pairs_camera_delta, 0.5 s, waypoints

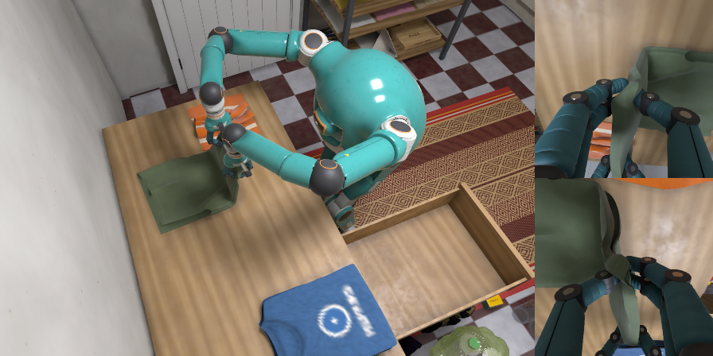R -156 -122 1399, 6 57 82, 90 -38 20, 0, tips 0 -7 143, 12 7 145, -12 7 145. L -95 -18 1342, -1 44 90, -89 40 -20, 2, tips 0 16 145, 12 -3 146, -12 -4 147. Base. Camera 2103, -2 -50 -86

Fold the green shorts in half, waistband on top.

R: position x=-4 y=+0 z=-3 rotation rx=+0.0 ry=-0.2 rz=+0.2 thumb thumb_x=+0 thumb_y=+19 thumb_z=-10 index index_x=+0 index_y=-16 index_z=-7 middle middle_x=+0 middle_y=-16 middle_z=-8 | L: position x=-3 y=+1 z=-3 grip=-2 thumb thumb_x=+0 thumb_y=-26 thumb_z=-13 index index_x=+0 index_y=+19 index_z=-11 middle middle_x=+0 middle_y=+21 middle_z=-12 | base forward=+1 left=+0 turn_left=+0.0
